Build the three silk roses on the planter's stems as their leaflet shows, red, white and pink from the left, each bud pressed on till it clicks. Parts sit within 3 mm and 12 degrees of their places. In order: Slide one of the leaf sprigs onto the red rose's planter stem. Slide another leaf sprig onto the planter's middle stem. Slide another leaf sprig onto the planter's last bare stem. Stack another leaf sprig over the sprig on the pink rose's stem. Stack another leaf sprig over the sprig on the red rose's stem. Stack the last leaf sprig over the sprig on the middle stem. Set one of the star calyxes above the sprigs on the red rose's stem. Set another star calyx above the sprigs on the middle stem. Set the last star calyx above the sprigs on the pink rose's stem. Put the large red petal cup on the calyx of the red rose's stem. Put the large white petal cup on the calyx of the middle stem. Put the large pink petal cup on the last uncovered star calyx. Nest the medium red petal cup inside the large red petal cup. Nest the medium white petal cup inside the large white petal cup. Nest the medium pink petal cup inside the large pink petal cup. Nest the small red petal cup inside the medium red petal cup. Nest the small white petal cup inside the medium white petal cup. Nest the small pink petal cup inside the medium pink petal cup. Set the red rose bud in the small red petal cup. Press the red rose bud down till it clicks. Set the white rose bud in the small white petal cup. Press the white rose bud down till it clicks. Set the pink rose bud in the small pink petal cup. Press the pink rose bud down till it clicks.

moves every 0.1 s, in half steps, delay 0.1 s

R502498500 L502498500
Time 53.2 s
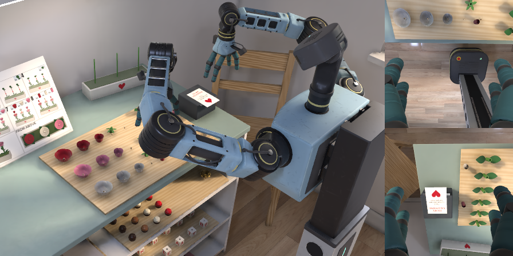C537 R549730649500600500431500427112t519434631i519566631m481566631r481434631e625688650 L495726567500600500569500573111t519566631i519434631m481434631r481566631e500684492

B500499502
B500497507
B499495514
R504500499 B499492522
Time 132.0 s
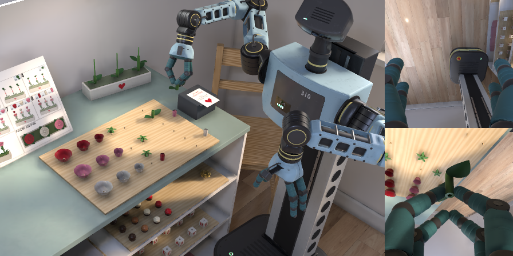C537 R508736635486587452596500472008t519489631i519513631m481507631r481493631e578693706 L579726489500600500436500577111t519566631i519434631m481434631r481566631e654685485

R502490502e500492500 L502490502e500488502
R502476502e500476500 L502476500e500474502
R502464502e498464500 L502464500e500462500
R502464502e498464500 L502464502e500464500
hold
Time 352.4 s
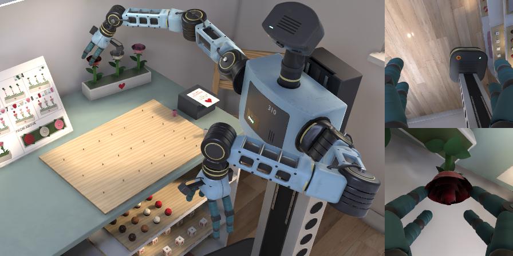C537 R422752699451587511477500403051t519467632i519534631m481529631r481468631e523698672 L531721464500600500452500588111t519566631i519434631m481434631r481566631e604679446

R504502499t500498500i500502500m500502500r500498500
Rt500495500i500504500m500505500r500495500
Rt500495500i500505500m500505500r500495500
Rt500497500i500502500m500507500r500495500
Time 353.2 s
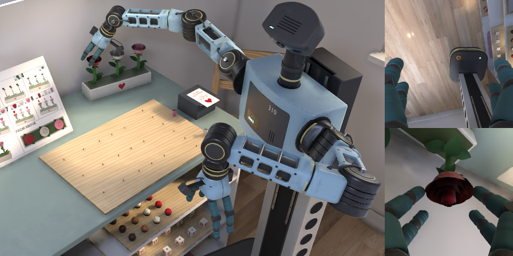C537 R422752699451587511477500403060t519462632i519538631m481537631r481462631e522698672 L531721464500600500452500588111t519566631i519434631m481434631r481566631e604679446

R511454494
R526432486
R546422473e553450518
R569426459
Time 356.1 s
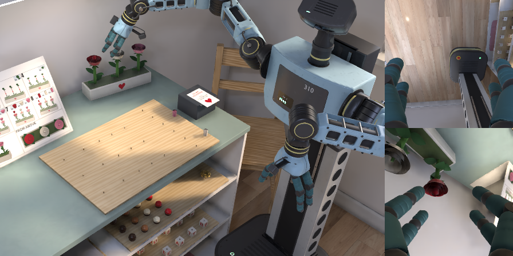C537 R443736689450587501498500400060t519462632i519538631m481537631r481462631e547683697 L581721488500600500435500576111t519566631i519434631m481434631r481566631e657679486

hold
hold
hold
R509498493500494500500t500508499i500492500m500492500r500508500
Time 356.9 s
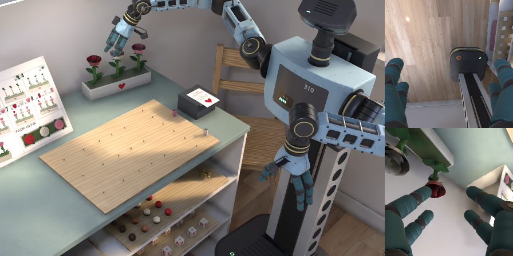C537 R446736688450587497506500400038t519473631i519527631m481527631r481473631e551682699 L582721489500600500435500576111t519566631i519434631m481434631r481566631e657679486

R561508450500452500500t500505500i500495500m500496500r500505500
R563510446498450500500t500505500r500505500
R563512446498450498500t500501500i500499500m500499500r500501500
R560514444500450498500t500501500i500497500m500497500r500503500
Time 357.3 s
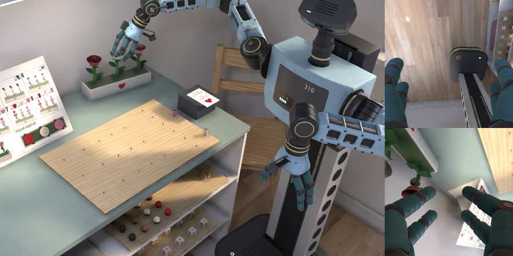C537 R456737679452586484532501405030t519477631i519523631m481524631r481476631e558682702 L582721489500600500435500576111t519566631i519434631m481434631r481566631e657679486

R560516442500448498500i500499500m500500501r500501500
R560516442500448500500t500502500i500497500m500498500r500503500e524520513
R560518444498448500500t500501500i500499500m500499500r500501500e522524513
R560518444498448500500e518524511
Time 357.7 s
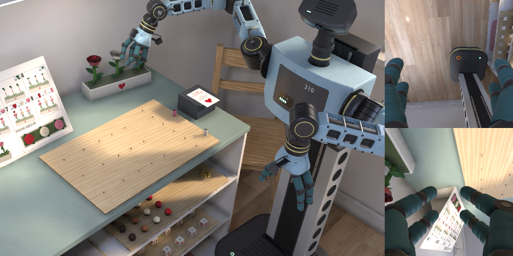C537 R465740669459587472558501418027t519478631i519522631m481523631r481478631e563684704 L582721489500600500435500576111t519566631i519434631m481434631r481566631e657679486

R561520446500448498500i500501500e511522508
R561522446500450498500
R561522446500450498500
R563522448500450498500
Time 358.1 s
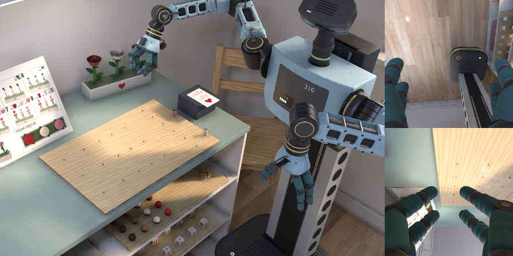C537 R474743661467587462577501436027t519478631i519522631m481522631r481478631e565687705 L582721489500600500435500576111t519566631i519434631m481434631r481566631e657679486

R564524452500450500500
R566524454500448500500
R566526456498448500500
R567526460498450498500
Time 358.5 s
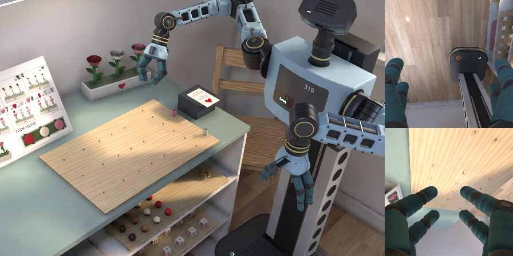C537 R486748651481587454593501464028t519478631i519522631m481522631r481478631e566689706 L582721489500600500435500576111t519566631i519434631m481434631r481566631e657679486

R567526462500450498500e501518504
R570528465500450498500
R570528467500450500500
R571530471500450500500
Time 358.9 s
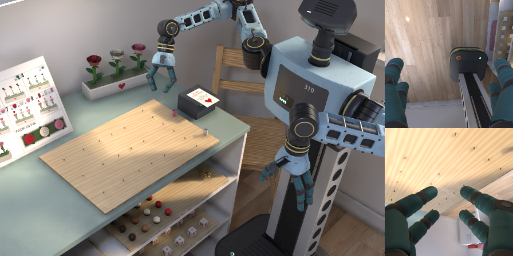C537 R497753645496587450600500492028t519478631i519522631m481522631r481478631e567692706 L582721489500600500435500576111t519566631i519434631m481434631r481566631e657679486

R571530473500450500500
R573530475500450500500
R574532479500450498500
R574532483500450498500
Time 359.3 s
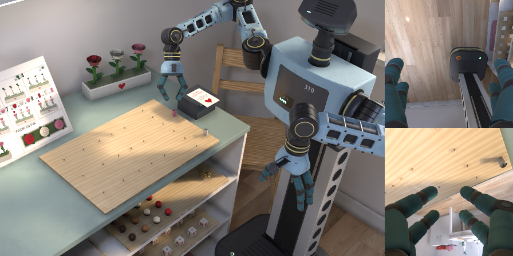C537 R509758640510587451598501521028t519478631i519522631m481522631r481478631e566692706 L582721489500600500435500576111t519566631i519434631m481434631r481566631e657679486

R575534485500450498500e494506501
R573534487500450500500e494508501
R573534491500450500500
R572536493500450500500
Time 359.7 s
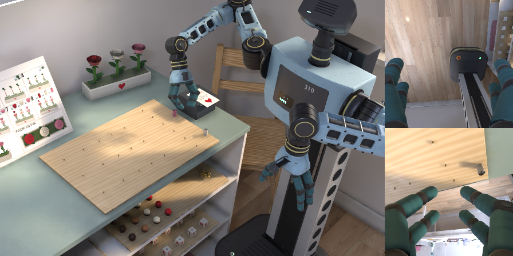C537 R520763638522587455590500545028t519478631i519522631m481522631r481478631e566693706 L582721489500600500435500576111t519566631i519434631m481434631r481566631e657679486

R572538493500450500500
R570540496500450500500
R566542496500452500500
R556546496500456500500
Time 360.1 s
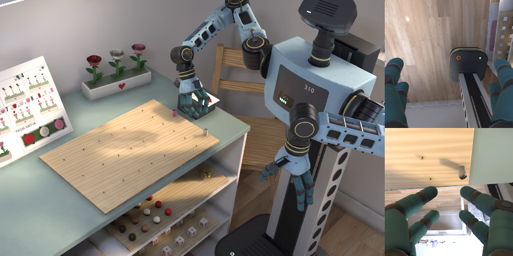C537 R533771636535587465571500571028t519478631i519522631m481522631r481478631e563693706 L582721489500600500435500576111t519566631i519434631m481434631r481566631e657679486

R544548497500466500500
R528540498500476500500
R516530500
R506518501
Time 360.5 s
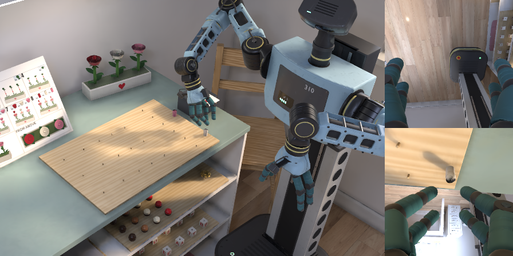C537 R539778636541586471557500582028t519478631i519522631m481522631r481478631e558693705 L582721489500600500435500576111t519566631i519434631m481434631r481566631e657679486

hold
hold
hold
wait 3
R500500500
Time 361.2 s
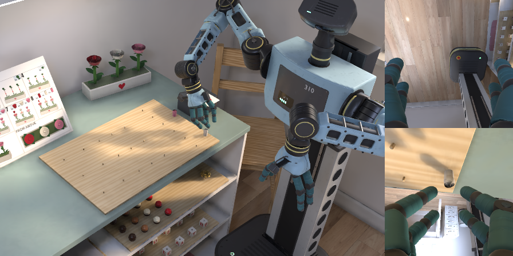C537 R540780636542587472555500584028t519478631i519522631m481522631r481478631e556694704 L582721489500600500435500576111t519566631i519434631m481434631r481566631e657679486

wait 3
R506506497
R511512494
R517522491e488508498
R519528489e483512496
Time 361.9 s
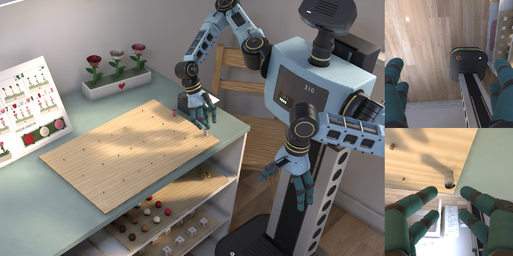C537 R540781635542587472555500584028t519478631i519522631m481522631r481478631e555694704 L582721489500600500435500576111t519566631i519434631m481434631r481566631e657679486

R515526492500500500500
R510520497
hold
hold
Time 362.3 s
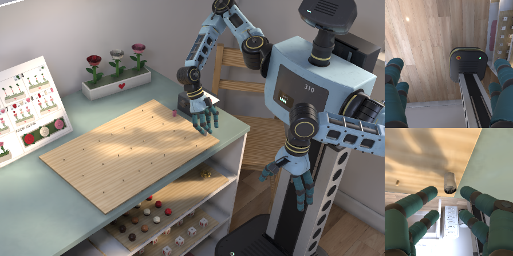C537 R543786634542586472555500584028t519478631i519522631m481522631r481478631e553695703 L582721489500600500435500576111t519566631i519434631m481434631r481566631e657679486

hold
hold
Rt500505500i500495500m500495500r500505500
hold
Rt500505500i500495500m500495500r500505500
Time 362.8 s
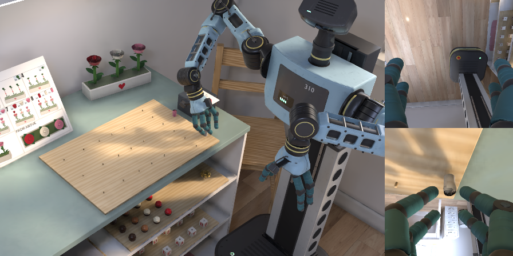C537 R543786634542586472555500584021t519482631i519519631m481519631r481482631e553695703 L582721489500600500435500576111t519566631i519434631m481434631r481566631e657679486

Rt500505500i500495500m500495500r500505500
Rt500505500i500495500m500495500r500505500
Rt500503500i500498500m500495500r500505500
Rt500499500i500500499m500495500r500505500
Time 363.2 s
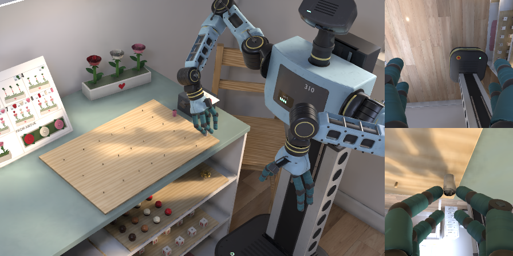C537 R543786634542586472555500584015t519486631i519517632m481514631r481487631e553695703 L582721489500600500435500576111t519566631i519434631m481434631r481566631e657679486

Rm500495500r500505500
Rm500495500r500505500
Rm500495500r500505500
Rm500495500r500505500
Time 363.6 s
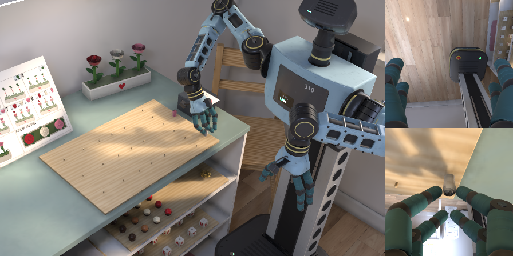C537 R543786634542586472555500584017t519484631i519517631m481508631r481493631e553695703 L582721489500600500435500576111t519566631i519434631m481434631r481566631e657679486

Rt500503499i500498499m500498499r500502499
hold
Rt500503499i500497499
Rm500498499r500502499
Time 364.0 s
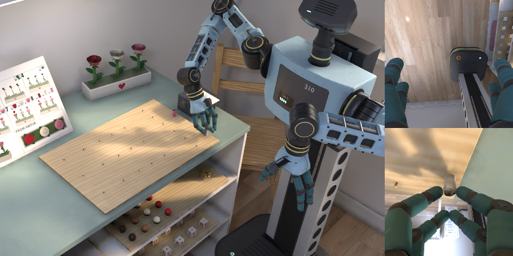C537 R543786634542586472555500584015t519485631i519517631m481507631r481493631e553695703 L582721489500600500435500576111t519566631i519434631m481434631r481566631e657679486

hold
Ri500497500
hold
hold
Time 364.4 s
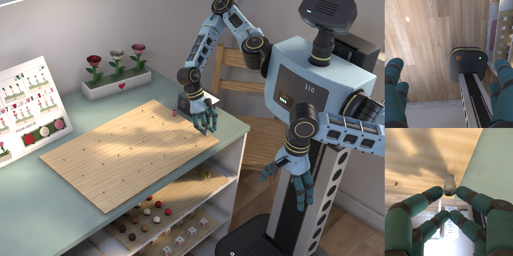C537 R543786634542586472555500584015t519485631i519517631m481507631r481493631e553695703 L582721489500600500435500576111t519566631i519434631m481434631r481566631e657679486

R502492500
R502482502
R498466502500504500500
R493452505500508500500
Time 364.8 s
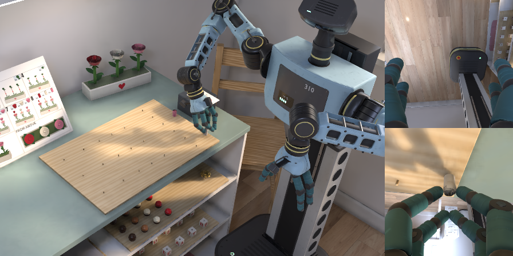C537 R543784634542587472555500584015t519485631i519517631m481507631r481493631e553695703 L582721489500600500435500576111t519566631i519434631m481434631r481566631e657679486

R477442509500518500500
R464438514500526500500
R446438518500536500500e548498511
R433442522500544500500
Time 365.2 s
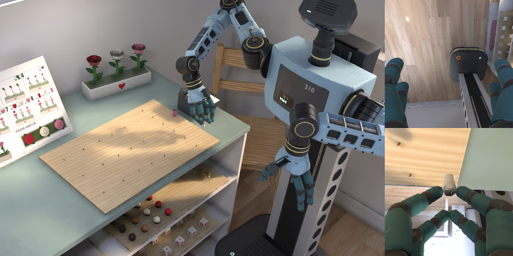C537 R538775635538587468564500577015t519485631i519517631m481507631r481493631e560693705 L582721489500600500435500576111t519566631i519434631m481434631r481566631e657679486

R425446525498548500500
R421450528498550500500
R420452530498550500500
R420454532500550500500
